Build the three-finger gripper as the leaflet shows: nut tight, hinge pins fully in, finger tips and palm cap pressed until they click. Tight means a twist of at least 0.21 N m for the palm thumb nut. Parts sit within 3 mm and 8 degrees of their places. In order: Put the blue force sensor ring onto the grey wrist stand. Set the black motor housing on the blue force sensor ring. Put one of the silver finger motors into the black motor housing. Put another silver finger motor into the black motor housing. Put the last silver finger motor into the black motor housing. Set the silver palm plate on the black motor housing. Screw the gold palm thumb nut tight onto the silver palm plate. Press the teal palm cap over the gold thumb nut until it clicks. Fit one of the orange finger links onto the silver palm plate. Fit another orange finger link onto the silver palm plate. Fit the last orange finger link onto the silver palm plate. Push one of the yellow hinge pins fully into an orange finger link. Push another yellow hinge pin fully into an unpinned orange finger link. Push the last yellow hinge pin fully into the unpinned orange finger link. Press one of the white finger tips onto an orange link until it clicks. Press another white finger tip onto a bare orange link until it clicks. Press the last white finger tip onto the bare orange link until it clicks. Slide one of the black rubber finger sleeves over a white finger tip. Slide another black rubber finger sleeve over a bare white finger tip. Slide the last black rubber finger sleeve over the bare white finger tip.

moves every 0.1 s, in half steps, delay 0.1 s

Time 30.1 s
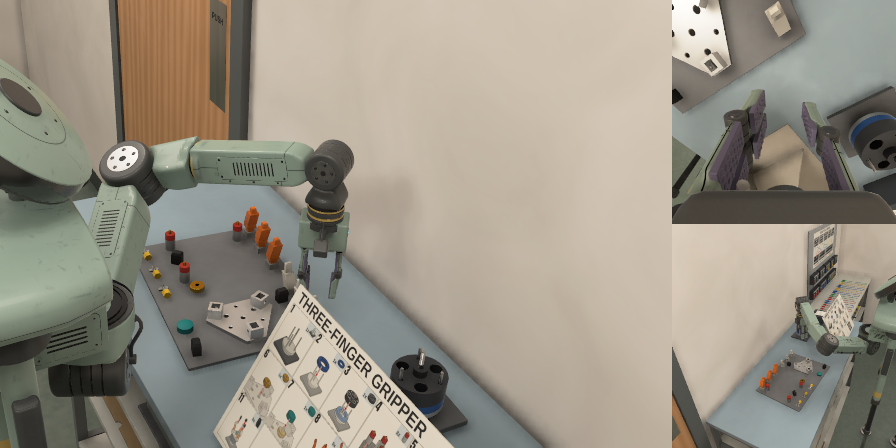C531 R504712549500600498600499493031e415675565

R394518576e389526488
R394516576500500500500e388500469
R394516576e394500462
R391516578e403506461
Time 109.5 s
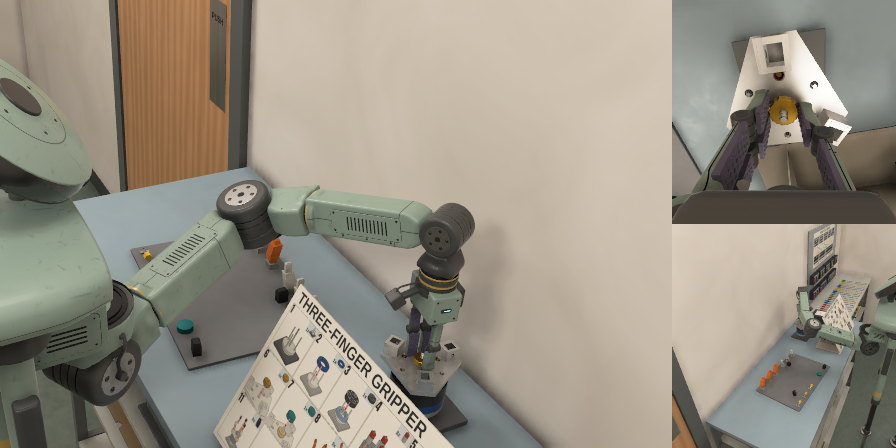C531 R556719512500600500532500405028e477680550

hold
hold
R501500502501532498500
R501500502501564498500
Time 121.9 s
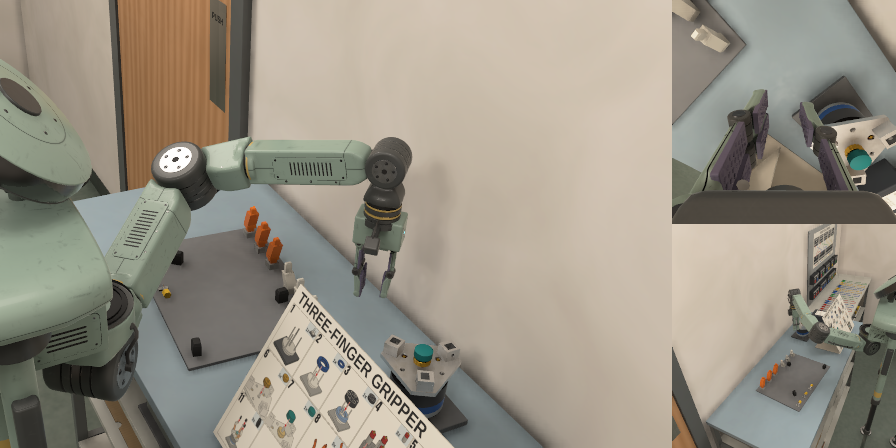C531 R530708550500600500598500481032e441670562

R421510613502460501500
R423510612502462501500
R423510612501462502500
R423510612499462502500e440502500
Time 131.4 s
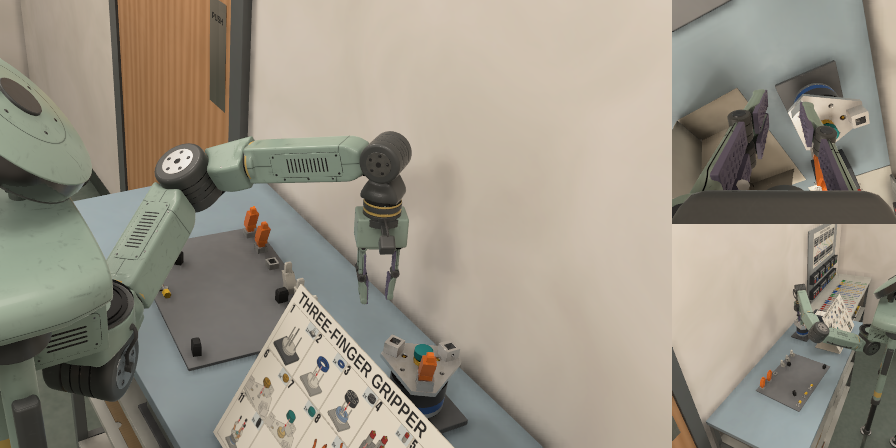C531 R531701537506600492599495510032e442672563

R435516615492484500500
R435516615492484500500
R432516616492486500500
R433516612490486499500e438514506
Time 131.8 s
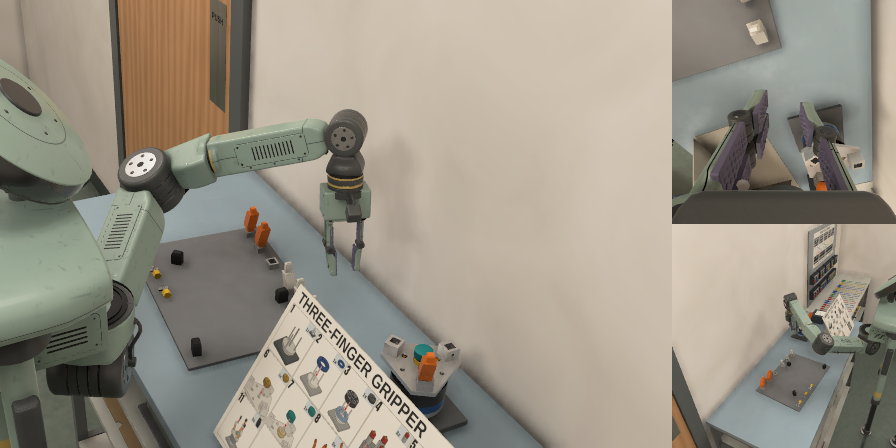C531 R517705561508599486598495521032e427678567

R435516613490486499500e443494497
R435516615492486500500
R435516615494486500500
R435518615492486500500e481510501
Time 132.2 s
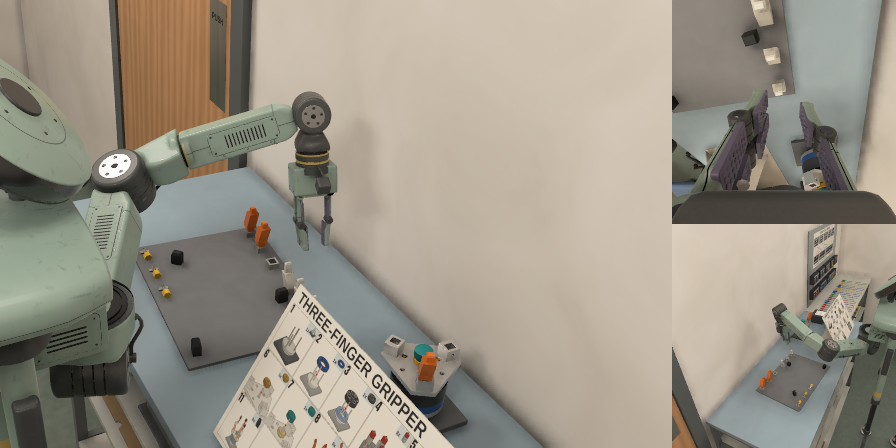C531 R503708585510597480595497531032e417680567

R433518614492486500500e490494497
R435516615494488500500e505496497
R435514613494490500500
R445518601496492501500
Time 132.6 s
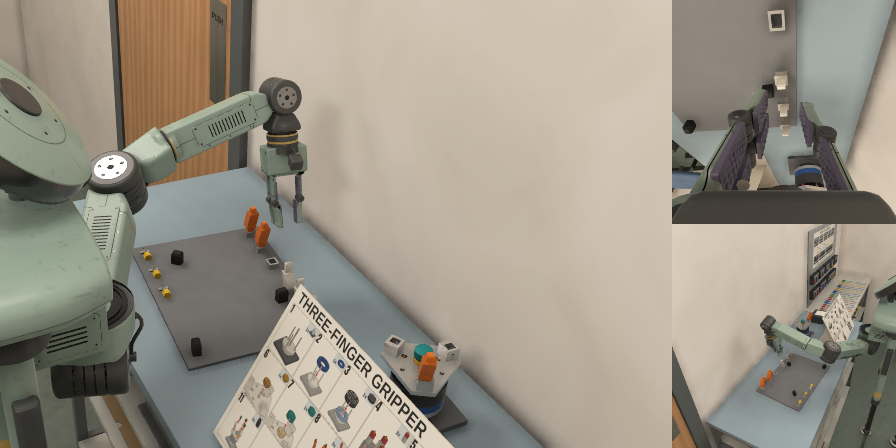C531 R489711610513596474592498540032e419680567

R453524589498492501500
R466534561
R479540540
R490536520
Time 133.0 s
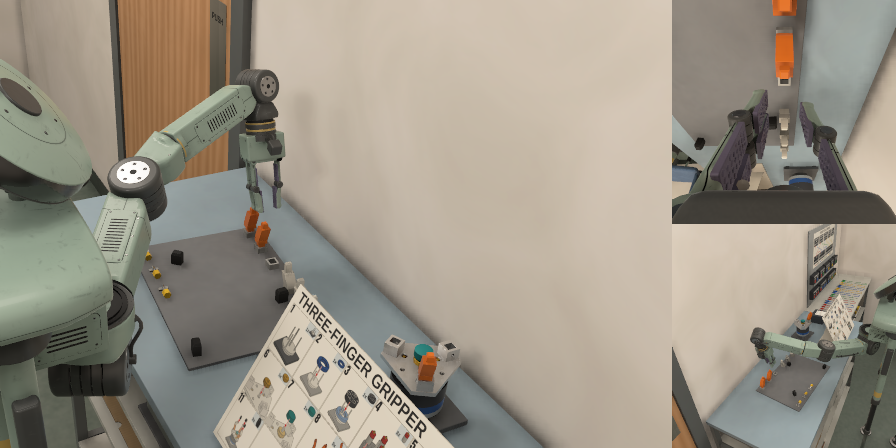C531 R479717626514595472590500544032e426684568

R500526508
hold
R500504500500498500500
hold
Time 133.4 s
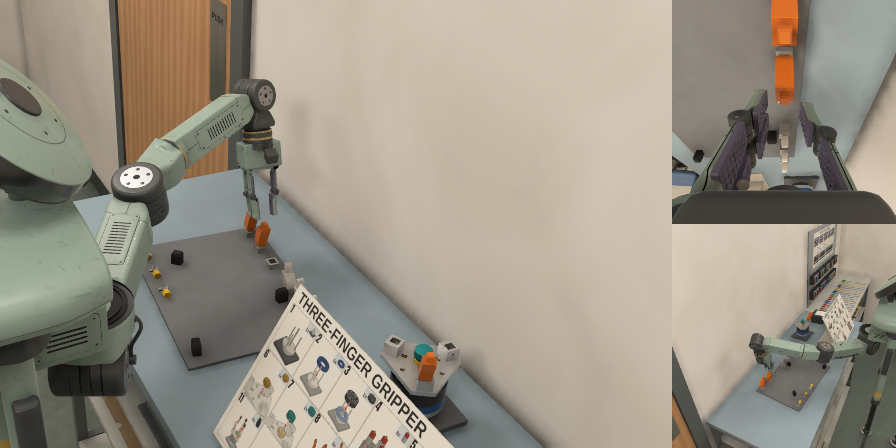C531 R479722628514595473590500544032e426685569

R500500500500500500500
hold
hold
R500512500
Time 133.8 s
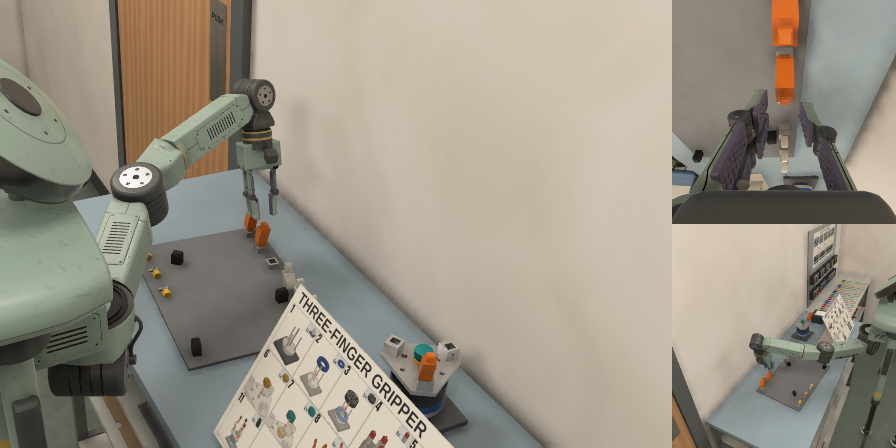C531 R479722628514595473590500544032e426685569

R502528501
R502544501
R502552501
R500542500
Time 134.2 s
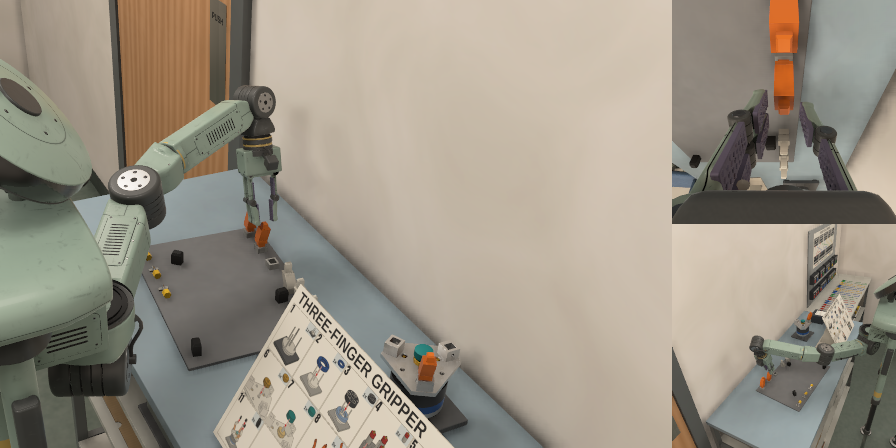C531 R479728628514595472590500544032e423689570

R500530500
R500514500
hold
hold
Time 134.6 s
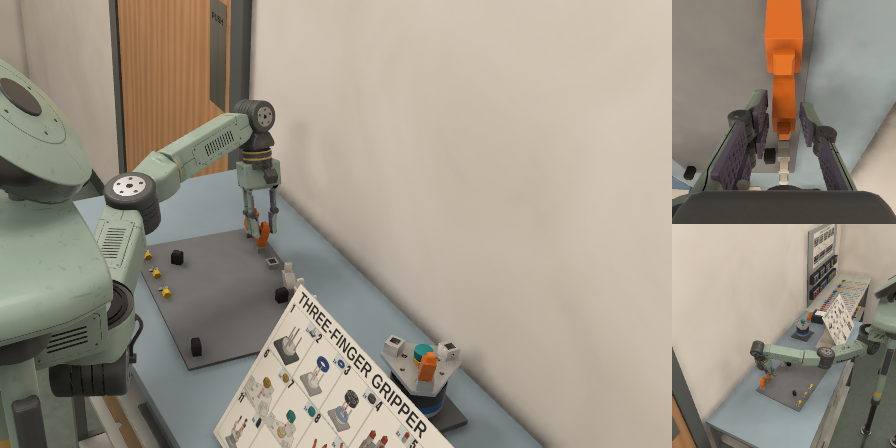C531 R479734628514595473590500544032e422691570

R500500500500500500478
hold
R500502500
hold
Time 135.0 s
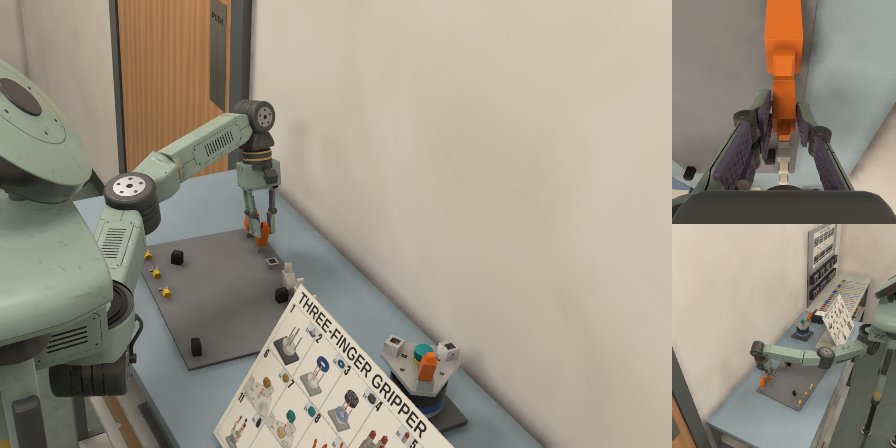C531 R479734628514595473590500544022e422691570

hold
hold
hold
hold
R500488500
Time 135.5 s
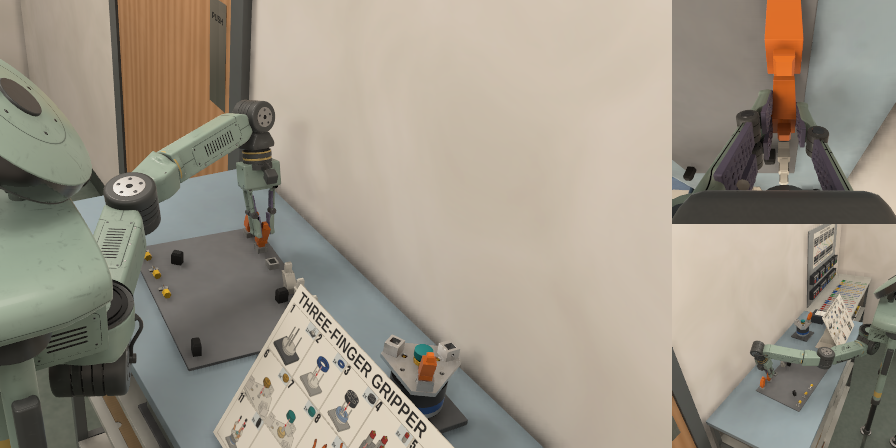C531 R479734628514595473590500544021e422691570

R502474499
R509448490500498500500
R519432476501494502500
R541430449503484503500
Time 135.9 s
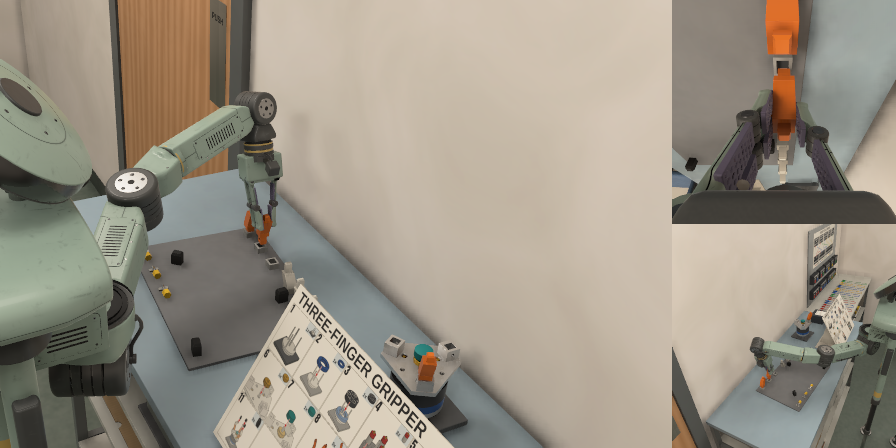C531 R481724625514595473589500546021e423686569

R563444424503474505500
R578458407503466505500
R587466397503460505500
R585472395503456503500e489464489
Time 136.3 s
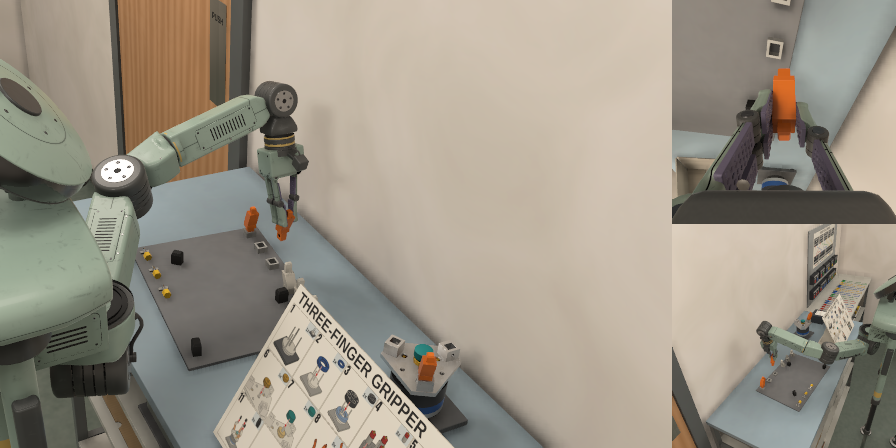C531 R496715607515597480576502565021e418680567

R585474395501454502500e500458485
R585474397502452501500e514458487
R589474396504450501500e527476493
R589474396504448501500e538488496
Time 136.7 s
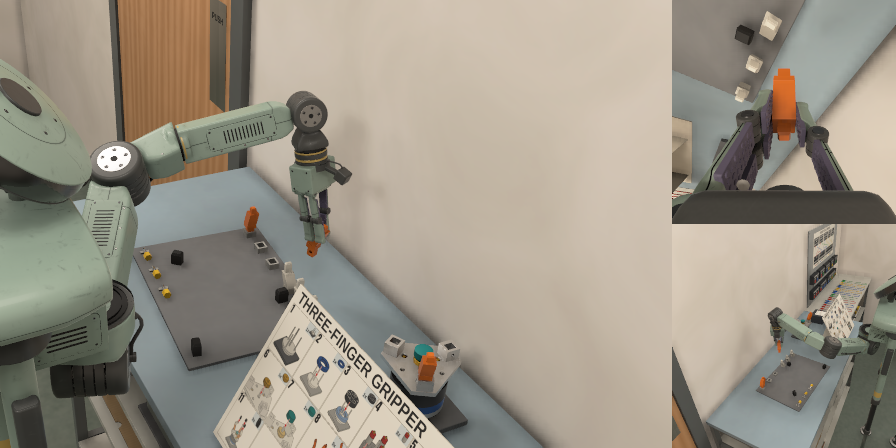C531 R514709586519598489549500587021e420672565

R587474397502448499500e550496499
R587472396501448496500e565498499
R587472396501448496500e574500496
R587474396501448496500e582494490
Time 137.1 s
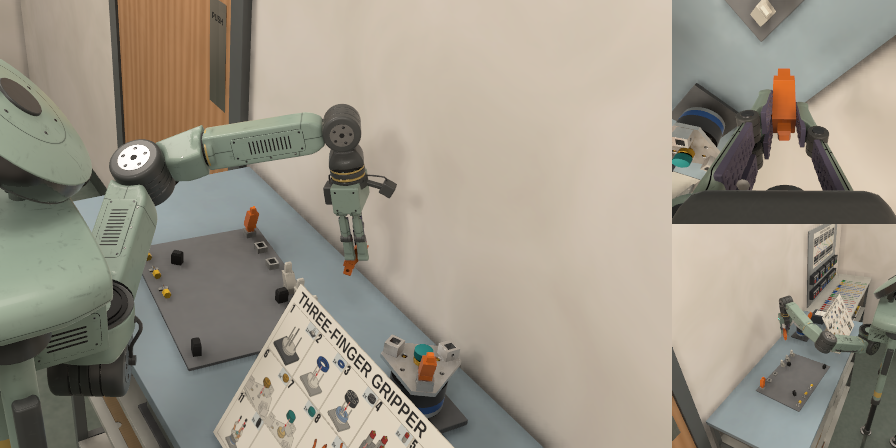C531 R532703564522598498514498599021e433671564

R585474397502450494500e590496483
R587472397502452492500e592488474
R584474399500454492500e598492467
R585472397500456492500e599484457
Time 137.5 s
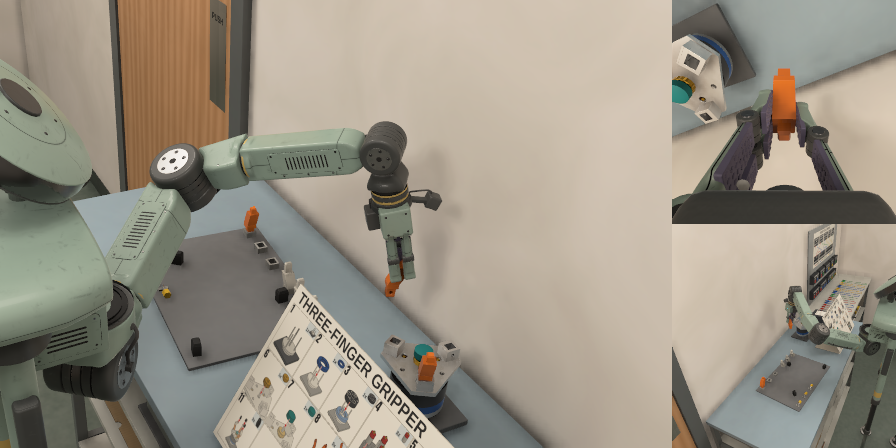C531 R550698543525597508479498598021e452669559

R582476400500460492500
R574482413500468492500e583486448
R562494426500476494500e576508457
R544516448499486496500e553518473
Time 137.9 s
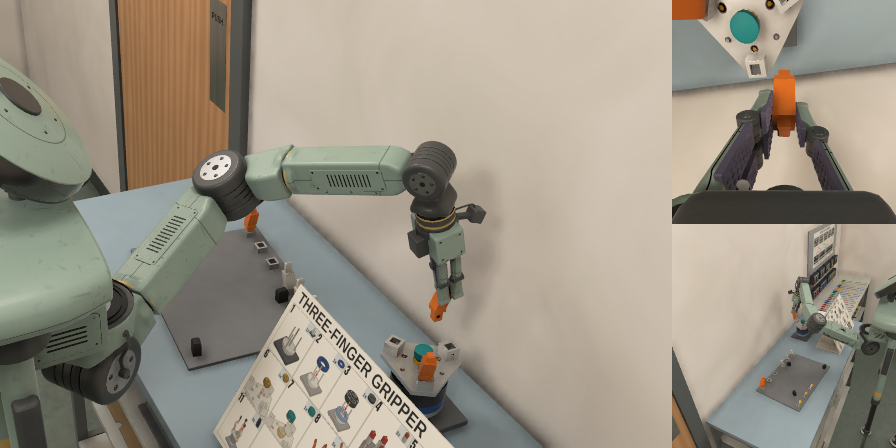C531 R566694524527595514456499590021e471667548

R528534468
R511534489
R503526497
R500512500500500500500
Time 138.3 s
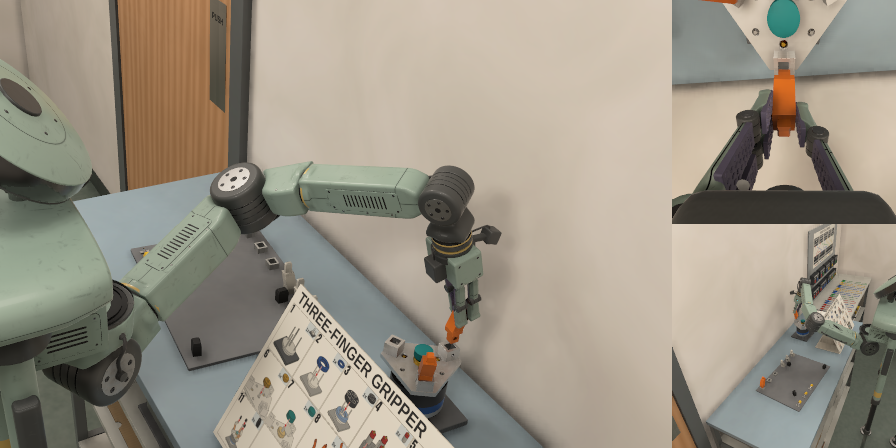C531 R569701519527595515454500589021e475670547

R500504500
hold
hold
R500498500497500503500
R500496500494500507500
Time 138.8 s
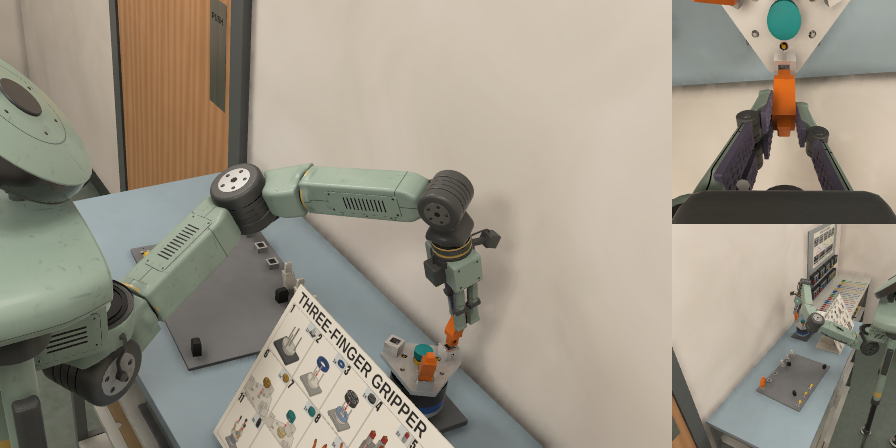C531 R570701519527595515454500589021e475670547

R502496501493502509500
R502496501495502509500
hold
hold
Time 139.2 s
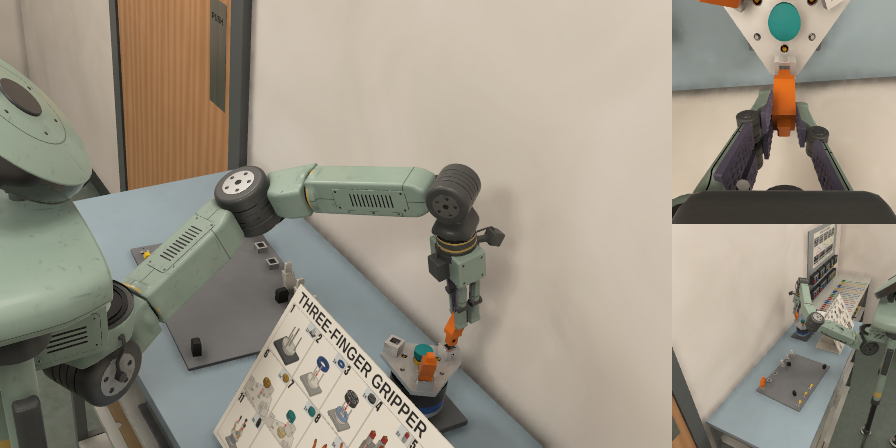C531 R570700519521597510454501589021e478671545

hold
R499504502
R501510502500498500500
R501514502
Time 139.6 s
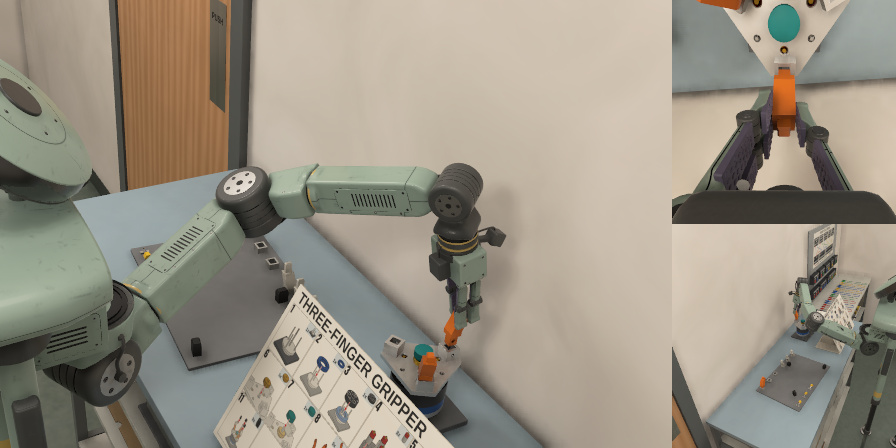C531 R570701520521597511454500589021e478671545

R500514500
R498518499
R500524500
R500524500
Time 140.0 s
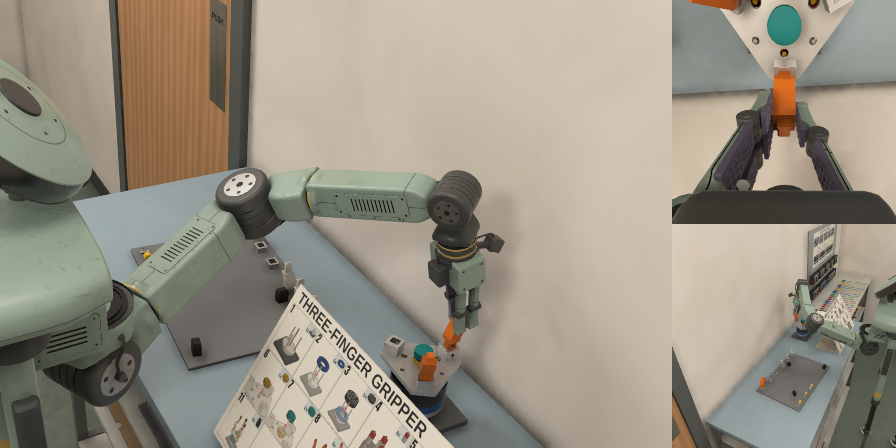C531 R570705520521597511454500589021e477673547

R500518500
R500510500
hold
R500502500
hold
